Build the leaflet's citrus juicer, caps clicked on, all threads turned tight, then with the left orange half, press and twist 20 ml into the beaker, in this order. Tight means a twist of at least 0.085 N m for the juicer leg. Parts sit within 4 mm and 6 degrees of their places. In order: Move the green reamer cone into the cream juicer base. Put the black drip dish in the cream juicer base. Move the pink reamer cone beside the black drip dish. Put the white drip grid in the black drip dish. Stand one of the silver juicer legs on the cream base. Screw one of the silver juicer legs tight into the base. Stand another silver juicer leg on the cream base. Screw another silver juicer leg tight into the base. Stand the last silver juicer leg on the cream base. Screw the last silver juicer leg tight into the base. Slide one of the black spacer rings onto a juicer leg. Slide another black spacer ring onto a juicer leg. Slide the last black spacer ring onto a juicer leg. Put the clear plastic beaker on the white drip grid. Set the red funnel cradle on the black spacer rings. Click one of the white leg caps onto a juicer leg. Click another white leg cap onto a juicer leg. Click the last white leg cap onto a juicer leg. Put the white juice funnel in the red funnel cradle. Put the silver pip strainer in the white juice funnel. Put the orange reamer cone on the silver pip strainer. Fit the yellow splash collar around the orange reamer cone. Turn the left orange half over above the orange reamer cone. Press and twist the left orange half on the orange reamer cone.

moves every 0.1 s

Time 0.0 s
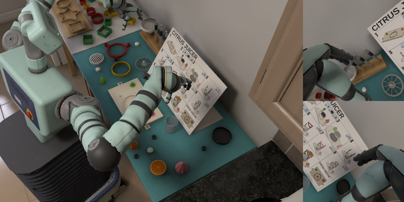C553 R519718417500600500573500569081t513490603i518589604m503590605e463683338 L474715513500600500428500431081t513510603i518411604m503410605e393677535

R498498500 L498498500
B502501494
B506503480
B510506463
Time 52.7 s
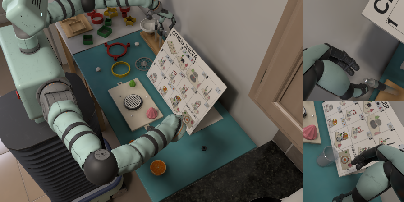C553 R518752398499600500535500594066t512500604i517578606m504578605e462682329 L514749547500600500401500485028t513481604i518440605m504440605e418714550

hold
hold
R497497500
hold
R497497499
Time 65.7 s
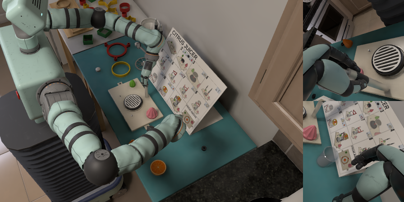C553 R518752398499600500535500594066t512500604i517578606m504578605e462681329 L489767472500600502519498598015t514474604i517446605m503448605e434717526

L498498500499446500500i500499500
L498499499499446500500m500498500
L499499499499447499500t499501501
L499498499499448499500t499501501i500499500m500499500
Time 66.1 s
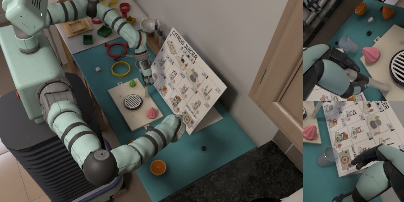C553 R518752398499600500535500594066t512500604i517578606m504578605e462682329 L489767472499600502442498582018t514476604i517446605m503445605e426714541

L498498500499448499500
L498498500499447499500t499501500
L499498499499447499500
L500498499500446499500t500498500i501501500m500501500
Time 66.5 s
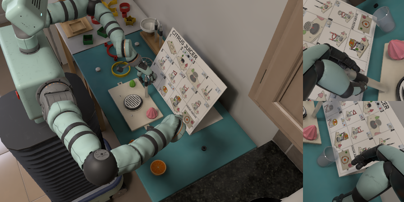C553 R518752398499600500535500594066t512500604i517578606m504578605e462682329 L488767472499600499401499516019t513477604i517445605m503445605e427712540

L500498500501446499500t500496500i501504500m500504500
L500498500502446499500t500496500
L500498500502446500500t500496500i500504500m500504500
L500498500502448500500t500497499i500501499m501500500
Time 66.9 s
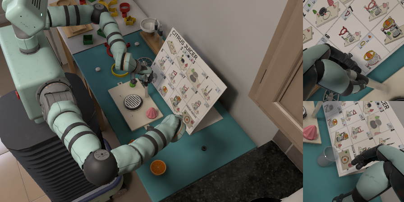C553 R518752398499600500535500594066t512500604i517578606m504578605e462681329 L489767472499600499421499439012t512473605i518449605m503449605e435712526

L499498500502466499500t501486495i499508497m501503498
Lt503476490i499514494m500506497
L498498502501498500500t504472487i499517493m500510496
Lt503479491i499512495m500508497
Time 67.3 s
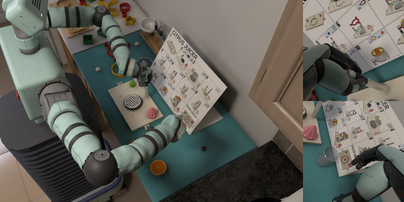C553 R518752397499600500535500594066t512500604i517578606m504578605e462681329 L489767471500600500435500424007t513470604i519452604m503450604e438710519

Lt503479491
L499498501t503477490i498512495
L499498501500502500500
L498498501500520500500t503479491
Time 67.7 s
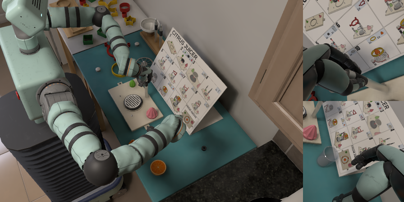C553 R518752397499600500535500594066t512500604i517578606m504578605e462681329 L489767471500600500431500428008t513470604i517451604m503450604e438710519

L498498501500541500500t503480492i500511496
L498498502500552500500t502482492i500510496m501506497
L498498502500554500500t501483493e478505537
L499498501500554500500t500484494i499509497m501505498
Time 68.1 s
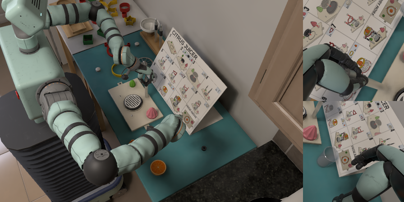C553 R518752398499600500535500594066t512500604i517578606m504578605e462682329 L489767471499600500400499495008t514471604i518451604m504450604e430714534

L499498501500555500500
L498499501500555500500m500505498
L499499501499555500500t500485494
L500498502499554500500
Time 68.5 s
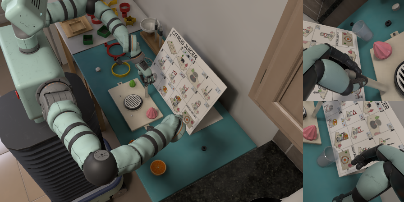C553 R518752398499600500535500594066t512500604i517578606m504578605e462682329 L488767472499600502428498570008t514470604i518451605m503450605e425711542

L500498502499553499500
L500498501498553499500
L500498501498554500500
L500498500499555500500
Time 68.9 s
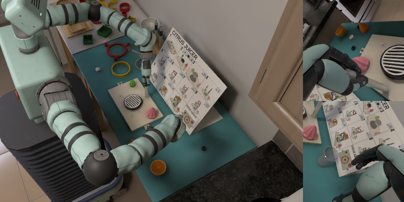C553 R518752398499600500535500594066t512500604i517578606m504578605e462682329 L488767472500600500500500600008t514470604i518450605m503450605e429716536

L500498500500554500500t499485494i499510496
L500498500500554500500
L499498499500552500500t498488496i499508497m500504498
L499498499500535500500t499495499i500503499m500502499
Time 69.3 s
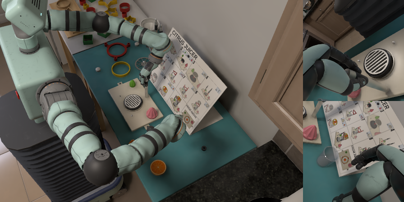C553 R518752398499600500535500594066t512500604i517578606m504578605e462682329 L489767472500600500569500573008t514471604i517450605m503450604e439714514

Lt500501500i501500500m500499500
L498498499501484499500i500499500e494509517
L498498499501460499500t499501499i500498500m500498500
L498498500499449500500t499501499i500497500m500497500
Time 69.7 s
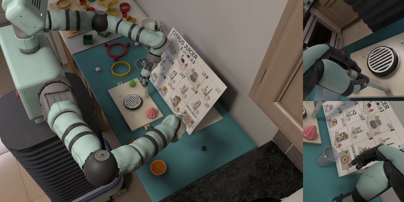C553 R518752398499600500535500594066t512500604i517578606m504578605e462681329 L489767472500600501541499591013t514474604i518448605m503448605e436717519

L498498501499446500500t500501500m500497500
L498498500499446499500t500501500
L498498499499446499500t500502500i500499500
L499498499499446499500t499502500m500499500
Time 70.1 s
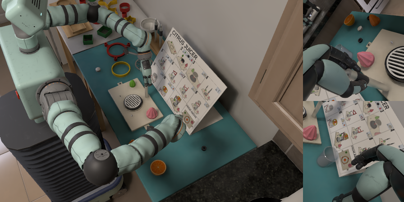C553 R518752398499600500535500594066t512500604i517578606m504578605e462682329 L489767472499600502461498592017t514475604i518446605m503446605e426719538

L499499499499447499500i500499500
L498499499499447499500t499501501m500499501
L499499500499447499500
L500498500500446499500
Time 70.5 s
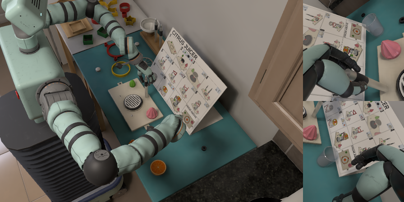C553 R518752398499600500535500594066t512500604i517578606m504578605e462682329 L488767472499600500406499535019t513477605i518445605m503445605e424716542

L500498500500446499500t500498500i500501500m500502500
L500498500501446499500t500494500i500504500m500506500
L500499500501446500500
L500498500501446499500i499504500e523496459
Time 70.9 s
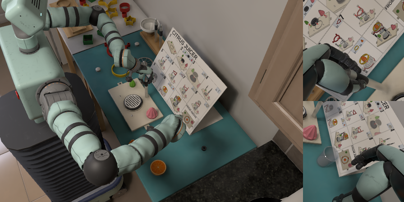C553 R518752398499600500535500594066t512500604i517578606m504578605e462682329 L489767471499600498410498456012t512473605i518448605m503449606e431718530

L499498500502449499500t501494498i499502499m501501499
L499498501503466500500t502486495i499506498m501504498
L499498501502490500500t502483494i500508497m500505497
L499498501501518500500t502484494i500509497m500506497
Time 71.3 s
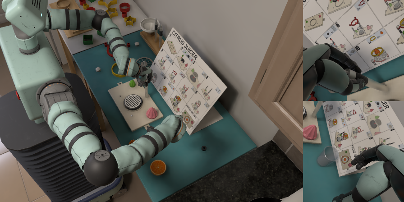C553 R518752397499600500535500594066t512500604i517578606m504578605e462681329 L489767471500600500430500428009t512471604i518450605m503450605e437715520

L499498501501541500500t503484494
L498498502500551500500t502484494
L498498501500554500500e480501537
L499498501500555500500t500485494
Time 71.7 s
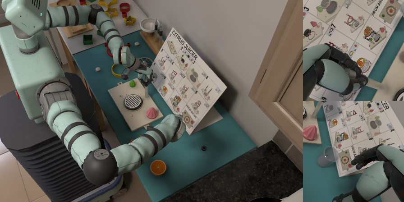C553 R518752398499600500535500594066t512500604i517578606m504578605e462681329 L488767471499600500400499495008t514470604i518450605m503450605e429719534

L499498501500555500500
L499498501500554500500
L499498501499554500500
L500498501499554500500
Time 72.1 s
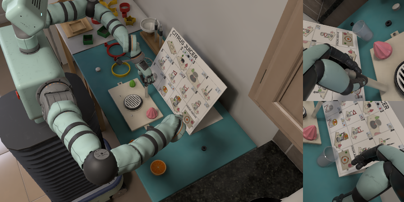C553 R518752398499600500535500594066t512500604i517578606m504578605e462681329 L488767472499600501428498569008t514470604i518450605m503450605e424715542

L500497501499553499500
L500497501499553499500
L500497500499554500500
L500497500499555501500
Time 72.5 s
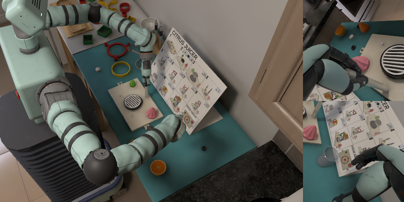C553 R518752398499600500535500594066t512500604i517578606m504578605e462681329 L488767472500600501500499600008t514470604i518450605m503450605e428718535

L500497500499555500500
L499497499500554500500t498485494i499509496
L499497499500551500500t498488496i499507497m500504498
L499497499500535500500t499495498i500503499m500502499
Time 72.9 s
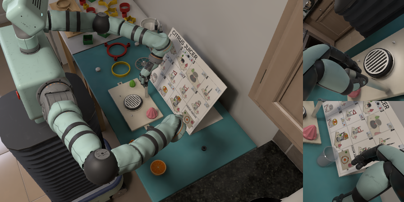C553 R518752398499600500535500594066t512500604i517578606m504578605e462681329 L489767472500600499569500573008t514470604i518450604m503450605e439715514

Lt500501500i500499500m500499500
L498497499501484500500t500501500i500499500
L498497500501459500500t500501500i500498500m500498500
L498498500500449499500t499501500i500498500m500497500
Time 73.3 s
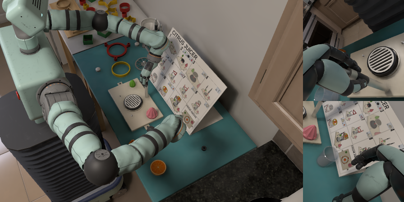C553 R518752398499600500535500594066t512500604i517578606m504578605e462681329 L489767472500600502540499591013t515473604i519447605m503448605e437716519

L498498500499447499500t500502499i500497500m500497500e475506550
L498498500499446499500i500498500
L498499499499446499500t500501500i500499500m500498500
L498499499499447499500t499502500
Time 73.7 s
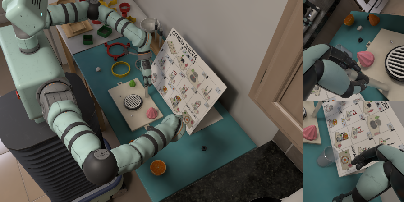C553 R518752398499600500535500594066t512500604i517578606m504578605e462681329 L489767472500600502461498592017t514475604i519445605m503445605e427716538

L498498499498449499500t499502501
L498499500499449500500i499499501
L499499500499447500500t499501501e503501496
L500498499500446499500
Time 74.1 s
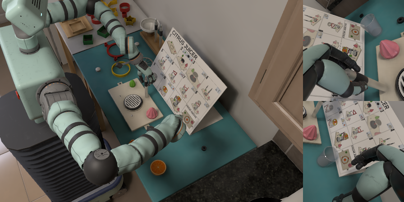C553 R518752398499600500535500594066t512500604i517578606m504578605e462681329 L488767472498600500407498537020t513477605i518444606m503445605e425711542

L500498500500446498500t499498500i500502500m500501501
L500498500501446499500t499494500i500506500m500504501
L500498500501446500500t500494500i500506500m500505500
L500498500502446500500t500497499i500503499m500502499
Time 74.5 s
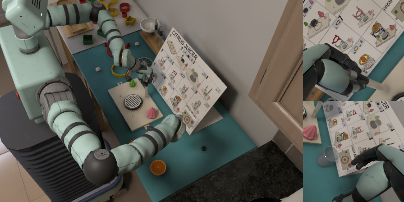C553 R518752398499600500535500594066t512500604i517578606m504578605e462681329 L489767472499600498409498458012t512473605i518449606m503449605e432713531

L500499501502447500500t501490496i500506497m501503498e522489456
L499498500502465499500t502486495i499508497m501503498
L499497501502486499500t503482493i499510496m500505498
Lt505475489i499515494m500508497
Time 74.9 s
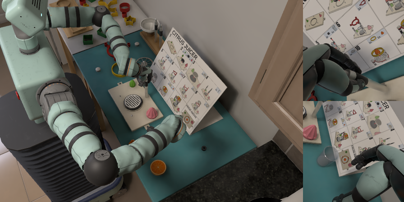C553 R518752397499600500535500594066t512500604i517578606m504578605e462681329 L489767471501600499435500424009t512471604i517451605m503450604e438710519

Lt505473488i499516493m500509496
Lt504474488
Lt504476489i499514494m501507497
L498498501501501501500t503479492i500512496m501505498
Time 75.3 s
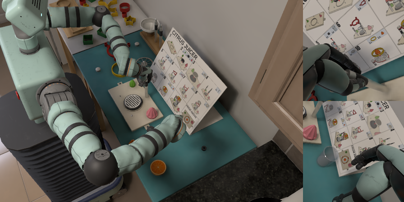C553 R518752397499600500535500594066t512500604i517578606m504578605e462681329 L489767471501600500435500424008t512471604i517451605m503450604e438710519

L498498501500518501500t503482493i501510496
L498498501500540501500t502484494i500509496m500504498
L498498502500551500500t501487495i500508497
L498498501500554499500t500488496i499507498m500503499
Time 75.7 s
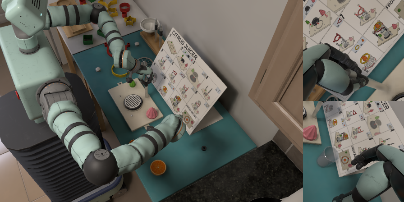C553 R518752398499600500535500594066t512500604i517578606m504578605e462681329 L489767471499600500404499473008t514471604i518450605m503450604e433714530

L499498501500554499500m501503499e480500534
Re500504499 L499498501500554500500t499487496i499509497
L498499501500554501500
L499499501499555500500
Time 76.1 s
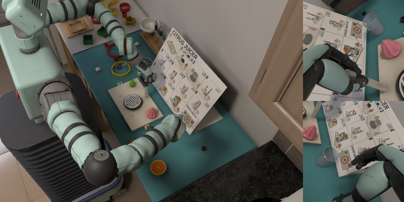C553 R518752398499600500535500594066t512500604i517578606m504578605e462682329 L488767471499600502415498552009t513471604i517450605m504450605e426712541

L499498502499554500500t499489496i500507497
L500498502499553500500
L500498501499553500500t499490496
L500498501498554500500t499488496m500504498
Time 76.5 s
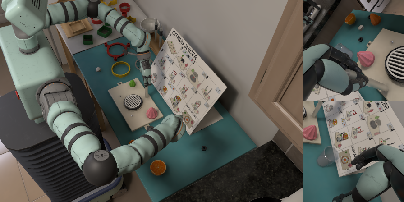C553 R518752398499600500535500594066t512500604i517578606m504578605e462682329 L488767472500600502478498597009t513471604i518450605m504450605e427714539

L500498500499555500500t500486495i499509497m500505498
L500498500499555500500t500484494i499511496m500506497
L500498500500554500500
L499498499500553500500t499486495i499510497m500505498
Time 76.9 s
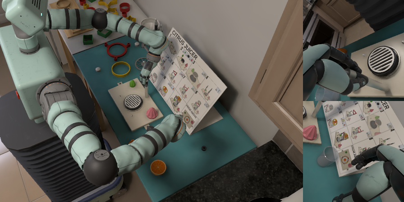C553 R518752398499600500535500594066t512500604i517578606m504578605e462682329 L489767472500600500556500583008t514470604i518450605m503450604e436715521

L499497499500537500500t500494498i499504499m500502499
Lt500501500i500499500m500499500
L498498499501487500500t500501500i500499500e495508512
L498498499501462500500t499502500i500499500m500498500
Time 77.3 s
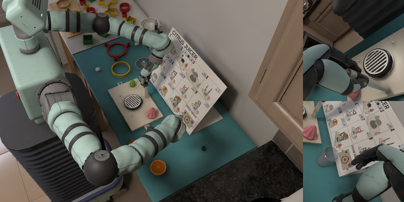C553 R518752397499600500535500594066t512500604i517578606m504578605e462682329 L489767472500600501559499581012t514473604i518448605m503449605e439715513

L498498500500449500500i500498499m500497500
L498498500499447499500t499502499i500497499m500497500
L498498500499447499500
L498498499499446499500t500501500i500499500
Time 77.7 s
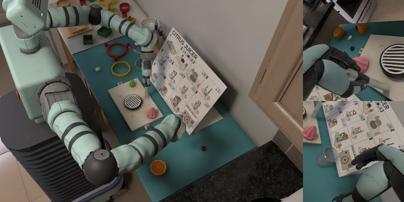C553 R518752398499600500535500594066t512500604i517578606m504578605e462682329 L489767472500600502483498598017t513475604i518445604m503446605e429719534

L498499499499446499500t500501501
L498499500498447499500t500502501i500499501m500499501
L498499500499447499500
L499498499499446500500t499501500
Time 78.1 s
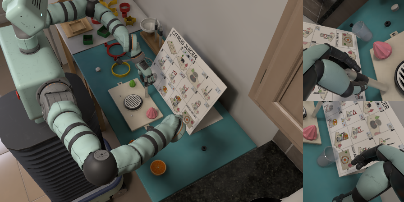C553 R518752398499600500535500594066t512500604i517578606m504578605e462682329 L488767472499600501417499555019t513476605i518444605m503445605e424715543

L500498499499446499500
L500498500500446499500t499498500i499502500m500502500
L500498500501446499500t500495500i499505500m500506500
L500498500502446499500t500495500i500505500
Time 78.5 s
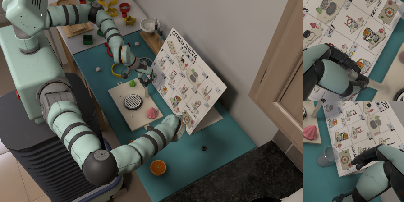C553 R518752398499600500535500594066t512500604i517578606m504578605e462682329 L489767472499600499403499477014t512474605i517447606m503448606e429717535

L500499500502446500500t500497499i500503499m500502499
L500499501501447500500t501489496i500506497m501502498
L499498501502464500500t503482493i499510496m501504497
L499497500502488500500t504477490i499513495m501507497
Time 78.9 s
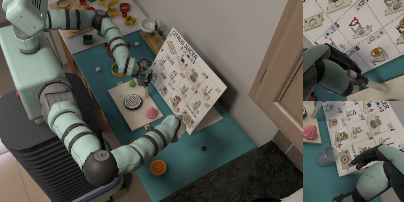C553 R518752397499600500535500594066t512500604i517578606m504578605e462682329 L489767471500600499434499425009t512471604i517450604m504450604e437716520

L498498501501515500500t505472487i499516493m500509496
L498498501501539500500i499516493
L498498501501551500500m500509496e480507536
L498498501501554500500t504475488
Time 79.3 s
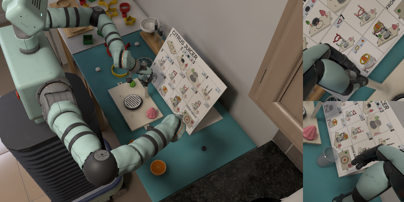C553 R518752398499600500535500594066t512500604i517578606m504578605e462682329 L489767471500600500404500473007t515470604i515450604m503451604e432718529

L498498501500554500500t502478490i502515494m501507497
L498498501500554500500t499480492i502513495m501505498
L498498501500555500500t498482493m501504498
L499498501499555500500t498484494i500511496m501504498
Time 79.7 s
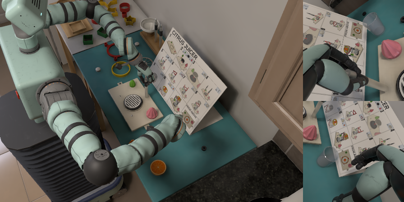C553 R518752398499600500535500594066t512500604i517578606m504578605e462682329 L488767472499600501415499552008t514470604i517450605m503450605e424716541

L500498501499554500500t498486494i500510496
L500498501499553500500t498487495i500509497m501504498
L500498501499554500500i499508497
L500498501499555500500t499484494i499509497
